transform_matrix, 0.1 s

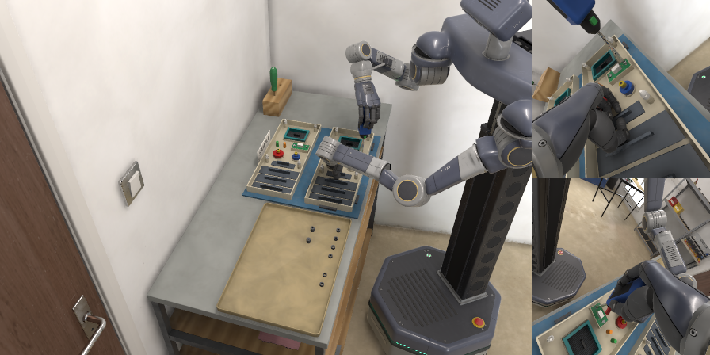R 236 -281 182, 3 3 -100, 7 100 3, 24, tips 19 28 124, 22 58 123, 1 76 127, -14 75 121, -29 68 109. L 367 -233 5, 0 -1 -100, 60 80 -1, 3, tips 17 -34 103, 18 -61 106, 7 -44 66, -10 -42 58, -21 -41 53. Base. Camera 980 1013 1228, -20 -72 -66, -95 31 -5
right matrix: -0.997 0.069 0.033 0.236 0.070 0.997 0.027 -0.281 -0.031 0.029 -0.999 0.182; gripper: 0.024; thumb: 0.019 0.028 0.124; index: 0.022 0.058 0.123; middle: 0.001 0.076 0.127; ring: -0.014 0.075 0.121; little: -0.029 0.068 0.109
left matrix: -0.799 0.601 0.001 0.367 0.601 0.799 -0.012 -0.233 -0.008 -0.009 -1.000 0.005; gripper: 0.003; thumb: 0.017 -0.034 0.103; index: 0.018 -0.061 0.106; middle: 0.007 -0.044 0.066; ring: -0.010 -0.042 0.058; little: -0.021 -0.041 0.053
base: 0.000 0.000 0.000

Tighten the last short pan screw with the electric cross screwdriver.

right matrix: -0.997 0.070 0.029 0.237 0.071 0.997 0.022 -0.282 -0.027 0.024 -0.999 0.178; gripper: 0.009; thumb: 0.019 0.061 0.110; index: 0.021 0.048 0.119; middle: 0.004 0.056 0.120; ring: -0.013 0.071 0.121; little: -0.025 0.068 0.109
left matrix: -0.800 0.601 0.001 0.368 0.601 0.800 0.002 -0.229 0.001 0.002 -1.000 -0.006; thumb: 0.017 -0.033 0.105; index: 0.018 -0.059 0.106; ring: -0.010 -0.043 0.058
